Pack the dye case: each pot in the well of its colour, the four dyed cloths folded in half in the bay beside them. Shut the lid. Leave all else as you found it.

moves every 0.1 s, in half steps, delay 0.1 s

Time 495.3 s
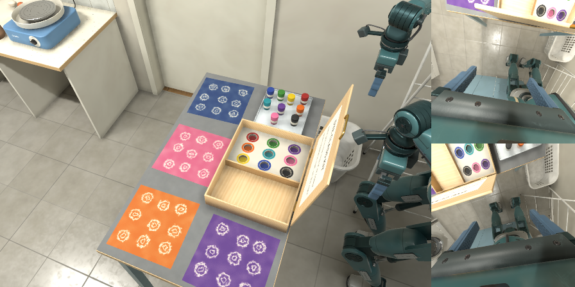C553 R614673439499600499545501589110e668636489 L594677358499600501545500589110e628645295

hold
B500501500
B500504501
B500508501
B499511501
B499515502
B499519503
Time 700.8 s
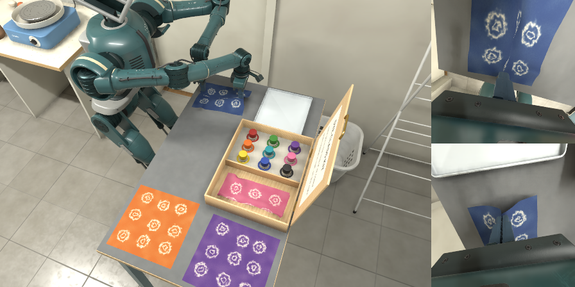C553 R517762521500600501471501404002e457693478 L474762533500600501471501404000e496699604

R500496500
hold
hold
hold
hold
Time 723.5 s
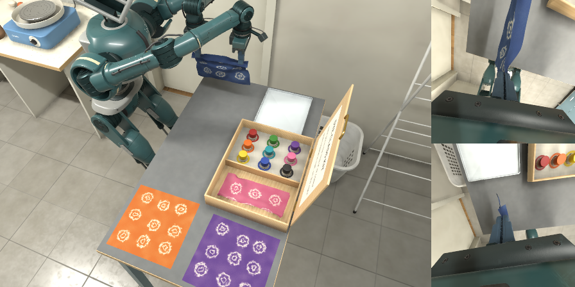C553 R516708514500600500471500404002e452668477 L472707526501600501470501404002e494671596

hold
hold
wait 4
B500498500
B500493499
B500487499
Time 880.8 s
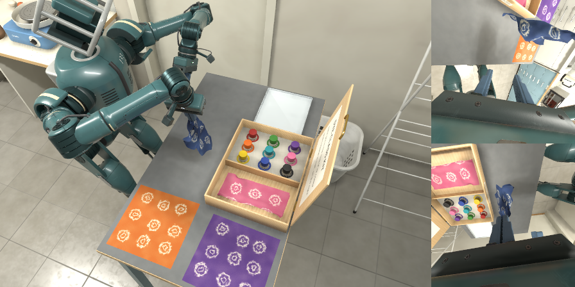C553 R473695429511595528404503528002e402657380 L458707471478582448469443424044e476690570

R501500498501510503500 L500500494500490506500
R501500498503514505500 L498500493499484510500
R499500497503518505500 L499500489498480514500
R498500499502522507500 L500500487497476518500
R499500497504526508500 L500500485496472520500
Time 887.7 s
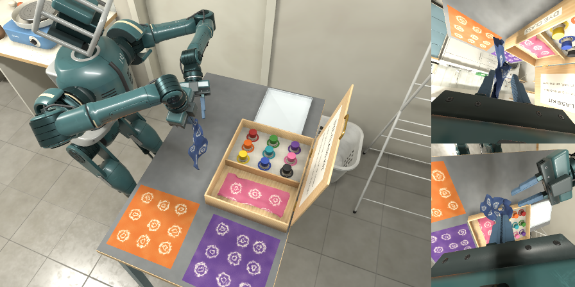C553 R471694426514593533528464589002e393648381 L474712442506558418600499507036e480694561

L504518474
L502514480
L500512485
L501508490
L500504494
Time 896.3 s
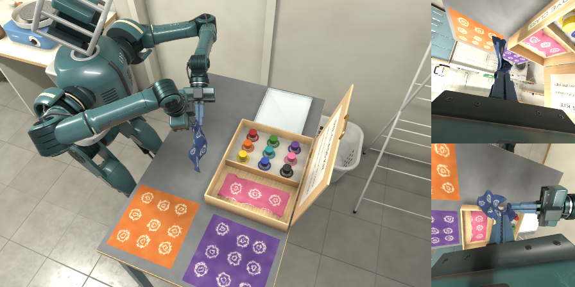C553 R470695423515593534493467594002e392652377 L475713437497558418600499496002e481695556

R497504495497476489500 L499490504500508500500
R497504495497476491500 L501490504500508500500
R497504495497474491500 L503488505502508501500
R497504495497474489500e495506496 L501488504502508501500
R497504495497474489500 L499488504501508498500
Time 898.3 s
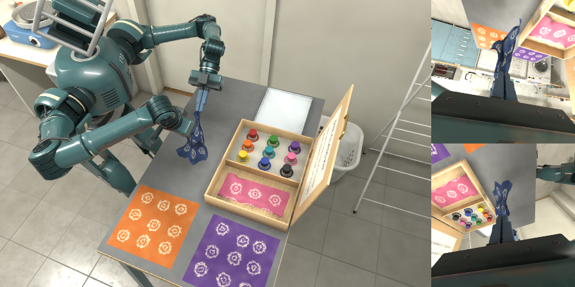C553 R467699418516590540412495547002e389664368 L476701442474561425594498466002e482694554

R498502499497488495500 L499496502
R499502497499490497500 L501496503500502500500
R501502498501494498500 L501496503500502500500
R500500500501496498500 L500498500500502500500
hold
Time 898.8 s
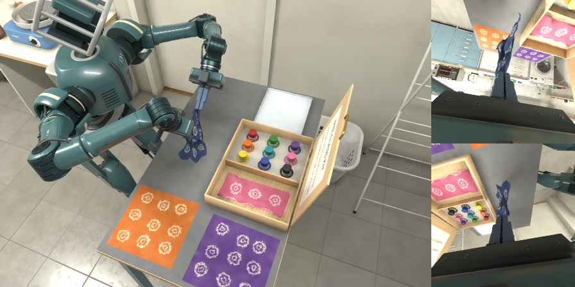C553 R467700417516590541407500538002e389664368 L476699443472561426593499463002e482693553

R500500500
hold
hold
hold
hold
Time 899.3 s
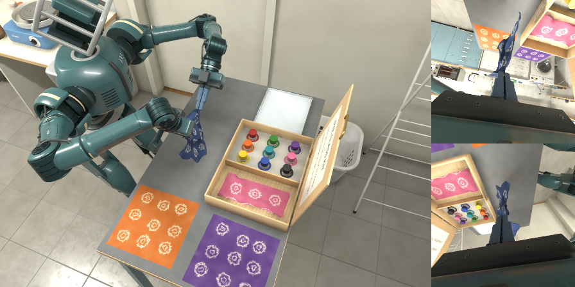C553 R467700418516590541407500537002e389664368 L476699443471561427593499463002e482693553

hold
hold
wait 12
R497500495
R497500491
R495500490
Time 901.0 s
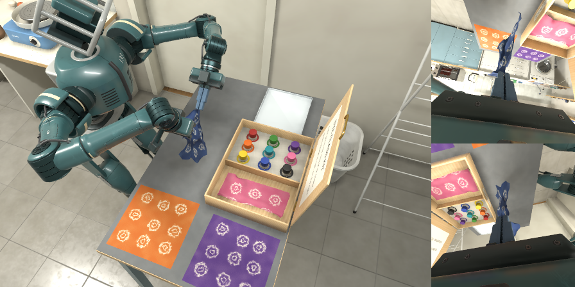C553 R466700417516590541407500537002e389665368 L476699443471561427593499463002e482693553

R495500490
R495500490
R497500491
R498500493
hold
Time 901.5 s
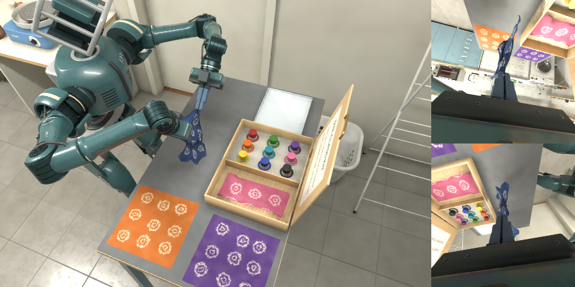C553 R465700414516590541407500537002e387665367 L476699443471561427593499463002e482693553

hold
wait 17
R497500495
R497500491
R495500488
R497500491
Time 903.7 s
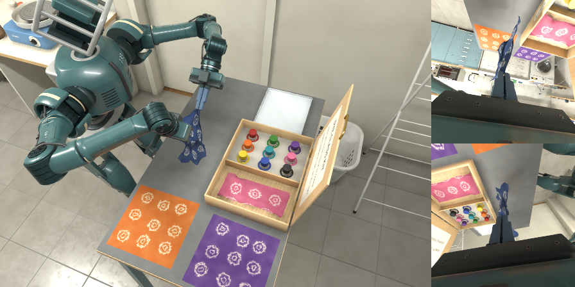C553 R465700413516590541407500537002e386666366 L476699443471561427593499463002e482693553

R497500491
R497500491
R496500492
hold
R500500500
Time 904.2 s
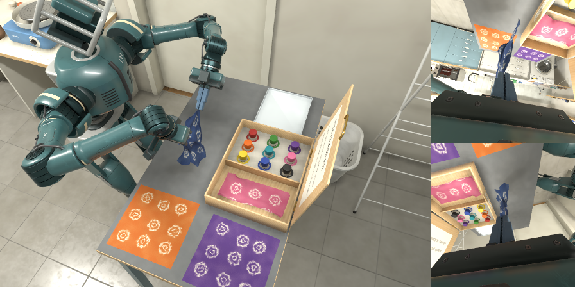C553 R464700411516590541407500537002e385666365 L476699443471561427593499463002e482693553

hold
hold
hold
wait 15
R497500495
R497500491
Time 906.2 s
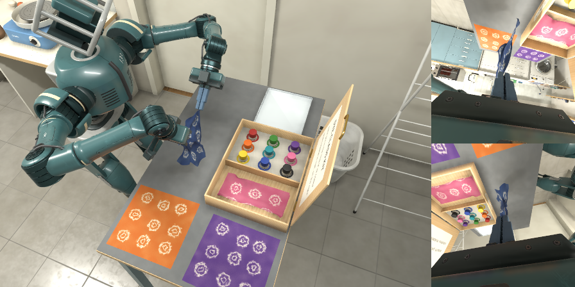C553 R464700411516590541407500537002e385666365 L476699443471561427593499463002e482693553

R495500488
R495500488
R497500491
R497500491
hold
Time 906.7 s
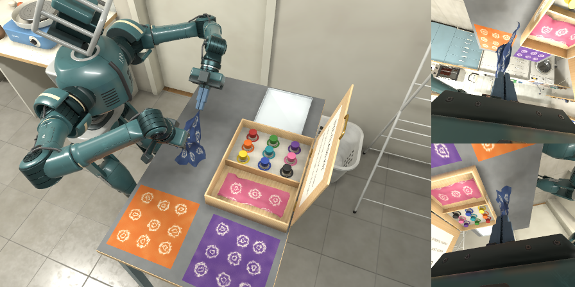C553 R463700408516590541407500537002e384667365 L476699443471561427593499463002e482693553

hold
hold
hold
hold
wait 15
R497500495
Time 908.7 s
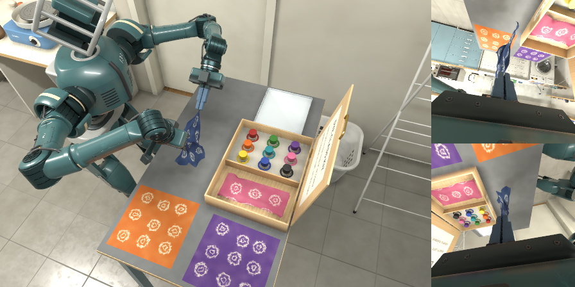C553 R463700407516590541407500537002e383667364 L476699443471561427593499463002e482693553

R497500491
R495500488
R495500488
R495500490
R497500491
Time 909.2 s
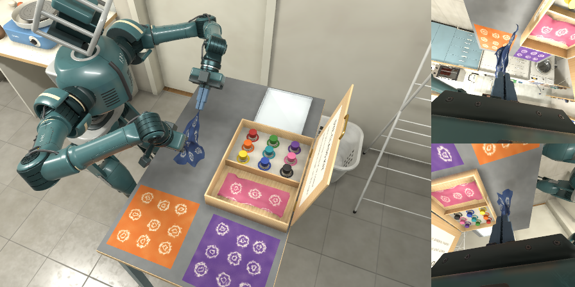C553 R462700405516590541407500537002e382668364 L476699443471561427593499463002e482693553

hold
hold
R500500500
hold
hold
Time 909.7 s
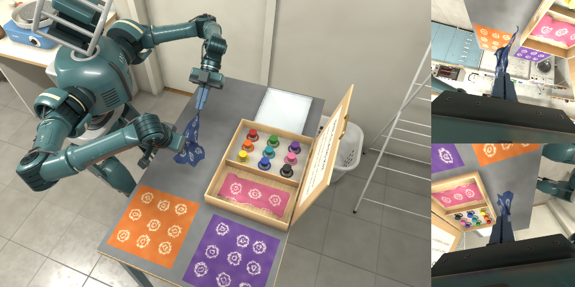C553 R461700404516590541407500537002e381668363 L476699443471561427593499463002e482693553

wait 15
R501502503 L501502503
R503506505 L503506505
R506512508 L505512510
R508516513 L508516513
R511522520e511496505 L513520519
R514526523 L514526523
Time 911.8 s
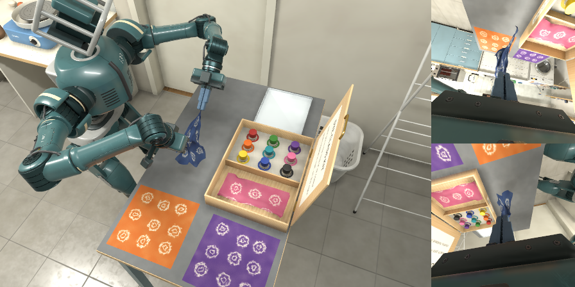C553 R463703406516590541407500537002e383669364 L477702445471561426593499463002e481695555

R516530528 L516534528
R520538531 L517538533501500498500
R517548534499500497500 L515546534499500496500e488518538
R508554536 L508554536496500492500e484522543
R496556532499500496500 L494558532497500491500e482522545
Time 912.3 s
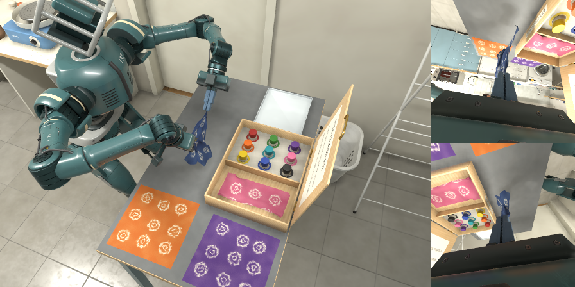C553 R467713414517590540407501537002e387670365 L481712453473561426593496463002e479700563

R485558527499500496500 L485560527497500491500
R476558522499500496500 L475558519497500491500
R469556518497500495500 L467556517497500491500
R466554517 L464554516497500491500
R463554518499500496500 L463556518497500491500
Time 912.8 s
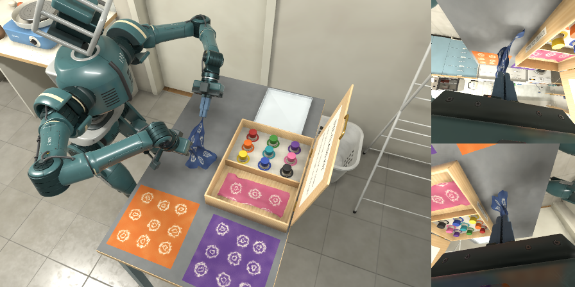C553 R461729421521590539407505537002e386674363 L476728459479561424592487463002e474706574

R463556518499500496500 L463554518496500492500
R463552518499500496500e480512492 L461552517496502492500
R461552517499500497500e485508495 L459552517497502491500
R461550517497500497500 L459552517497500491500
R459550517497500495500 L459552517498500493500
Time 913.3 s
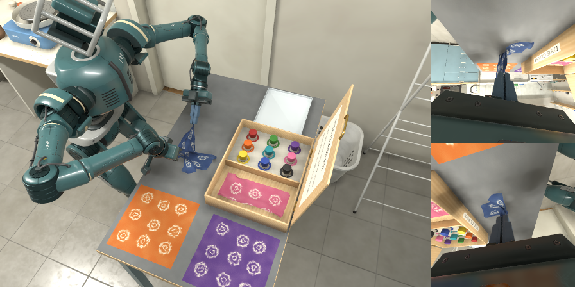C553 R451744425524590538408509537002e380678360 L465743464483560422590478464002e469711582

R459550519 L459552519498500493500
R459548519499500497500 L457548518497500491500
R461546517499498497500 L459544517497500491500
R462540515499500496500 L460540515496500492500e485510514
R464536516499500496500 L464536516498500493500e483512514
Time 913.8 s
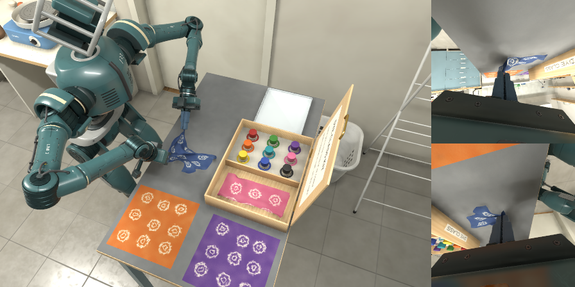C553 R440757430527589537408513537002e377683358 L455756468488558420588469465002e463716587

R466530515 L466530515498500493500e482518511
R471526512498500499500e491528495 L469526511
R476522509e489532495 L476522509499500497500
R479520508e493518496 L479520508
R483514507 L483516507
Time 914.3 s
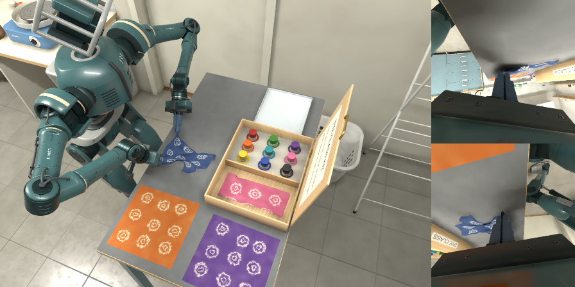C553 R432764433528589536408515537002e375690357 L447764471491557418587465466002e459720590

R487512507 L486512506
R492508504 L491508503
R495504503501500498500 L495504503
hold
hold
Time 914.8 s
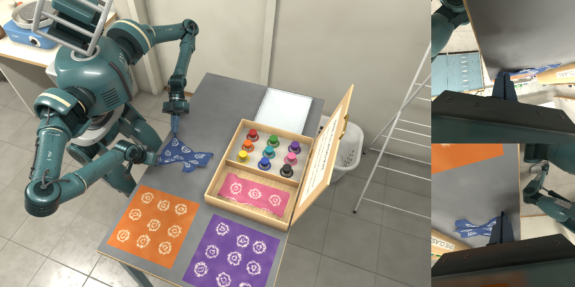C553 R430767434529589536408515537002e374692357 L444766472491557418587465466002e457722591

hold
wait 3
R500500500500500500520 L500500500500500500520
hold
hold
hold
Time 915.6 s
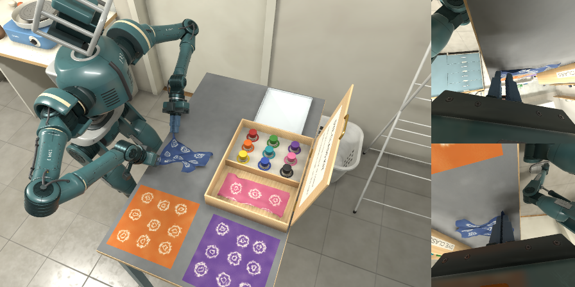C553 R430767434529589536408515537002e374692357 L444766472491557418587465466017e457721591

hold
hold
hold
hold
hold
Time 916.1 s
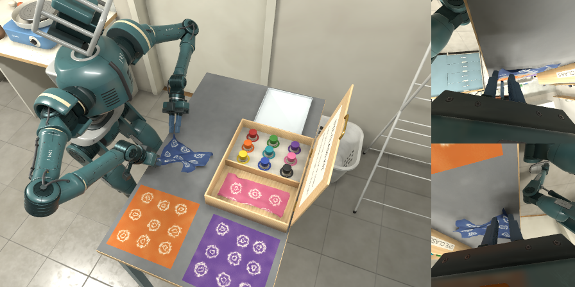C553 R430767434529589536408515537022e374692357 L444766472491557418587465466022e457722591

R499498497 L499498502
R497492497 L500494506
R495482494 L502488513
R494476494 L503484516
R495482494 L503488511
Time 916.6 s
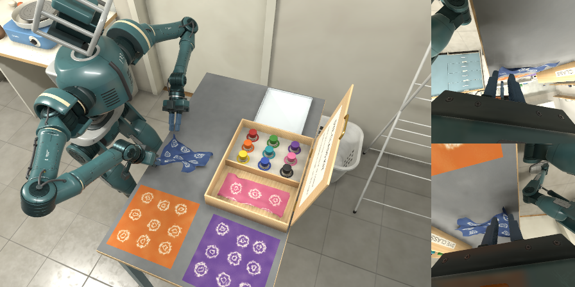C553 R429764433529589536408515537022e372691357 L444764474491557419587465466022e456720593

R499488497 L501492504
R501486498 L501492503
R499480496500498500500 L501490504501502498500
R498474493497496501500 L500488506
R502470492496492501500 L500486508503506497500
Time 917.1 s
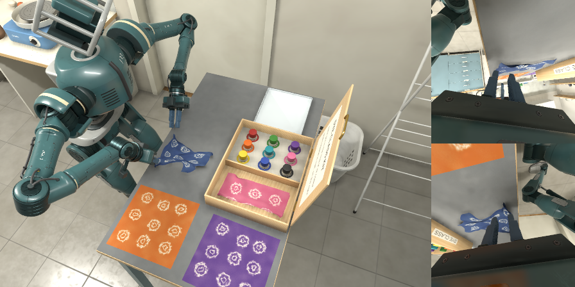C553 R428759432529589536408515536022e368689356 L444761476491558419586464465022e456717594

R509466490494484500500 L501482509509516490500
R515466486492476500500 L499482510512522487500
R521470486490472499500 L498482508513524485500
R527474487490470499500 L498482508513524485500
R531480489492472500500e531476508 L498480506513526485500
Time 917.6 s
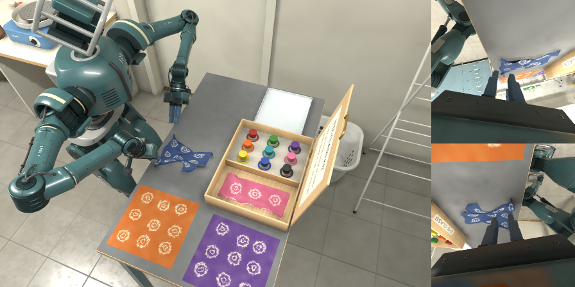C553 R432751429522591534403518517022e369685357 L444757478485566427575460448022e458712594

R533484487492472500500 L499480504513526485500
R535488488490472499500 L499482502512524487500
R537488488489472501536 L497482497512524487540
R537490488489472501500 L496484492513524485540
R536492490490472499500 L495486488513524485540e538486453
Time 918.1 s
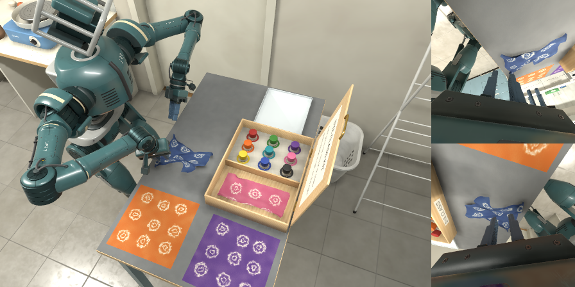C553 R442746426514594530402518489028e379679359 L443752479479577440555459427029e464708588

R538496493490472499500 L496490486513524485540
R539498497490472499500 L494496486513526485540
R539500502490472499500 L493500483513524485537
R541502504490472499500 L493500483513524485500
R539508508490472499500e552492527 L493502483513524485500
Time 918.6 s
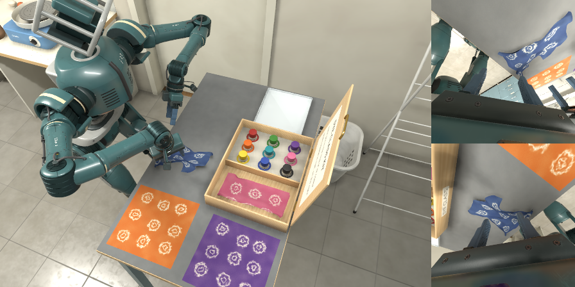C553 R452746426507597524409516461058e391677364 L442750475478587456531463412074e474706573

R536510513492472500500 L493506483513524485500
R533512514490472499500 L493508483512524487500
R533512514490472499500 L493508483513526485500
R535514517490474499500 L494508486513524485500
R535514517490472499500 L494508486513524485500
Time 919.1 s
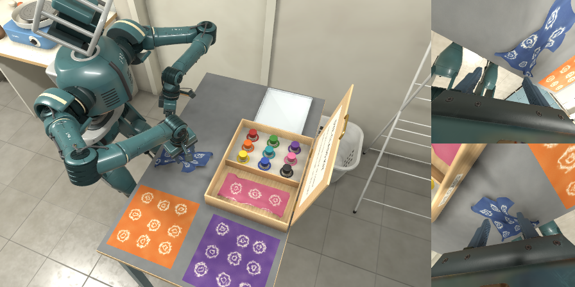C553 R462748429502599516423512438058e404677371 L440752471482594472505472404088e481703556

R535514517490472497500 L494508486513524485500
R533514516492472498500 L495508484512524487500
R533512516492472500500 L495508484512524487500
R535512517490472499500 L494508486513526485500
R533514516490474499500 L494508486511524485500
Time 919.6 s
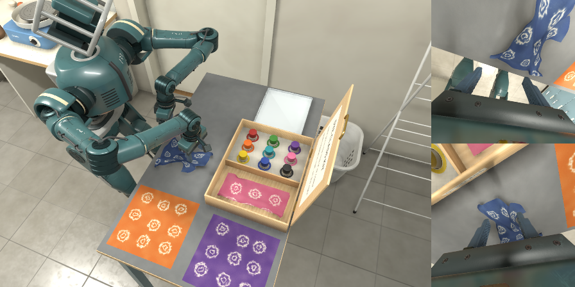C553 R471752434500600508442506419058e416679380 L438754466491599488480486403088e483700539

R531512516490476499500 L494508486510522486500
R527510513492478500500 L496506486510518488500
R524510512494482498500 L497506489507516490500
R520510510496488499500 L497506491504510493500
R518506510 L497504491
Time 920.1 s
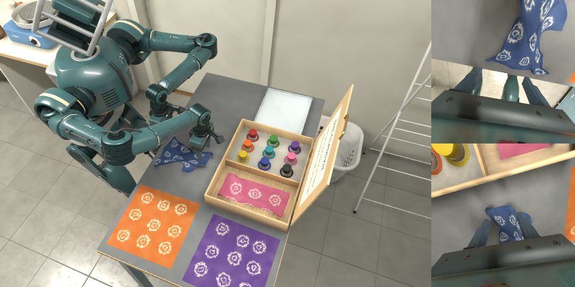C553 R478755438500600500460500408058e424681389 L437756463501600498462498408088e482697526

R514504509 L496502492
R510504507 L497502495
R507502504 L499502496
R504502501
hold
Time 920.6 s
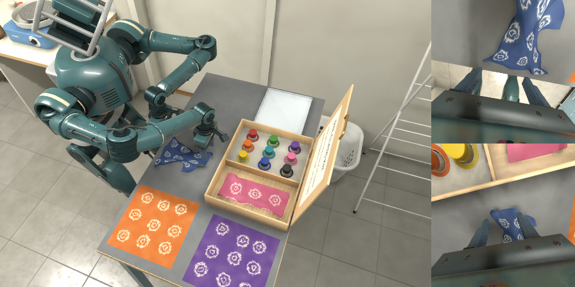C553 R481756440500600499461499408058e426682393 L437757461501600498461498408088e481698523

L498500499
hold
hold
R500504500500500500494 L502504501502502501495
R500508500e501498503 L502508501502504501500
R499518497500498500500e500502500 L503516499502504501500
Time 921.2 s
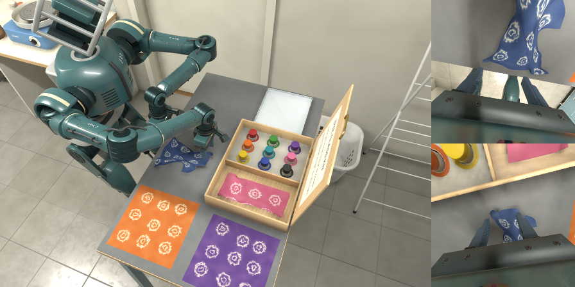C553 R481757440500600499461500408052e426683393 L437757461501600499460499408083e481698523

R499524497e502508501 L504524499500506500500
R499530497500498500500 L504530499502508501500
R499532497 L504532499502508501500
R499532497500498500500 L502530501
R499530497 L500526500500504500500
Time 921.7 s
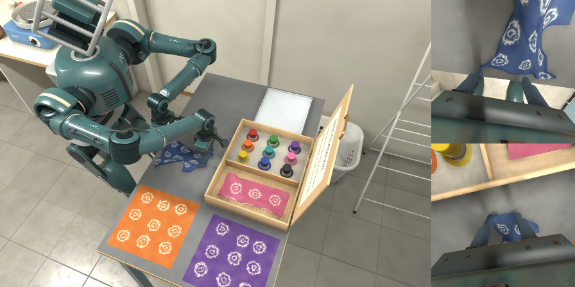C553 R481764439500600499462500407052e427685393 L438764461500600500455500411083e481701522

R500524500 L500522500
R500518500 L499518502
R500512500 L500512500
R500506500 L500508500e501494498
R500502500 Le501492498
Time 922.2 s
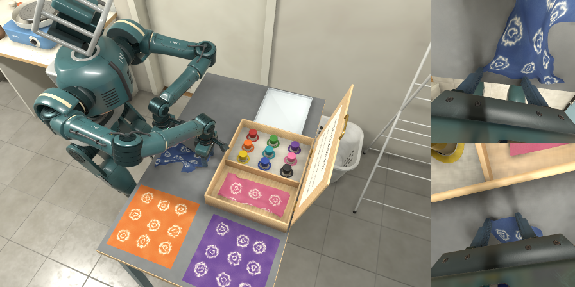C553 R481770439500600499463499407052e427689393 L438769461500600500454500411083e481704522

hold
hold
hold
R500504500 L500504500
R500512500 L500512500
R500518500 L500516500
